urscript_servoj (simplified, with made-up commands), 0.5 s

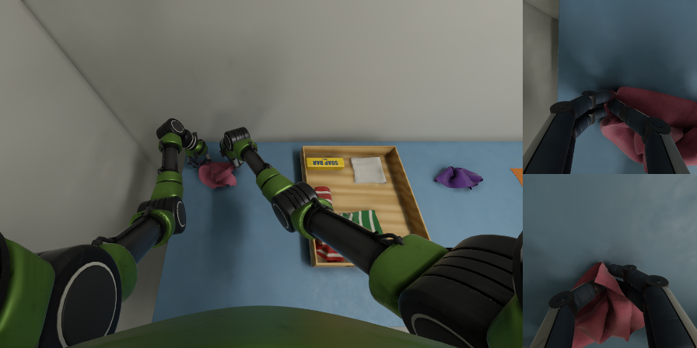R joints -31 37 45 10 -47 163, 627 121 28, -5 -6 -100, -72 -69 8, 0, tips 0 -5 142, 12 6 145, -12 6 145. L joints 11 28 61 35 -91 86, 630 275 27, -1 8 -100, 13 -99 -8, 0, tips 0 5 143, 12 -8 145, -12 -8 145. Torso joints 677. Base. Head 0 60. Camera 102 2 866, 49 0 -87, 0 -100 0
right: servoj([-0.5431, 0.6476, 0.7847, 0.1714, -0.8286, 2.8381])
right: rq_move(255)
right: set_thumb([0.000, -0.005, 0.142])
right: set_index([0.012, 0.006, 0.145])
right: set_middle([-0.012, 0.006, 0.145])
left: servoj([0.1916, 0.4851, 1.0589, 0.6133, -1.5815, 1.5021])
left: rq_move(255)
left: set_thumb([0.000, 0.005, 0.143])
left: set_index([0.012, -0.008, 0.145])
left: set_middle([-0.012, -0.008, 0.145])
set_torso([0.677])
set_base([0.000, 0.000, 0.0000])
set_head([-0.0008, 1.0516])

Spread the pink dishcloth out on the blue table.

right: servoj([-0.5299, 0.5565, 1.0136, 0.2870, -0.9527, 2.5916])
right: set_thumb([0.000, 0.002, 0.140])
right: set_index([0.012, 0.000, 0.142])
right: set_middle([-0.012, 0.000, 0.143])
left: servoj([0.2144, 0.4389, 1.2031, 0.6619, -1.6526, 1.4970])
left: set_thumb([0.000, 0.001, 0.141])
left: set_index([0.012, -0.004, 0.144])
left: set_middle([-0.012, -0.004, 0.143])
set_base([0.000, 0.000, 0.0001])
set_head([-0.0020, 1.0513])
